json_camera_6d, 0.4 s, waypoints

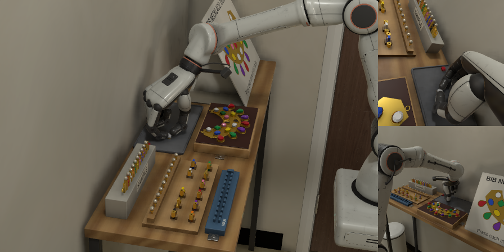R -59 31 1740, -3 89 46, -84 23 -50, 0, tips 24 51 154, 26 79 156, 9 62 98, -14 57 88, -30 56 79. Base. Camera 1685, 4 -89 -46
{"arm": {"position": [-0.059, 0.031, 1.740], "rotation": [0.545, 0.403, -0.735, -0.838, 0.228, -0.496], "gripper": 0.000, "thumb": [0.024, 0.051, 0.154], "index": [0.026, 0.079, 0.156], "middle": [0.009, 0.062, 0.098], "ring": [-0.014, 0.057, 0.088], "little": [-0.030, 0.056, 0.079]}, "base": [0.000, 0.000, 0.000]}

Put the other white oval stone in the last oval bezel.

{"arm": {"position": [0.001, -0.013, 1.738], "rotation": [0.383, 0.436, -0.814, -0.923, 0.151, -0.353], "gripper": 0.000, "thumb": [0.024, 0.053, 0.153], "index": [0.026, 0.077, 0.156], "middle": [0.009, 0.063, 0.094], "ring": [-0.015, 0.059, 0.084], "little": [-0.030, 0.057, 0.076]}, "base": [0.000, 0.000, 0.000]}
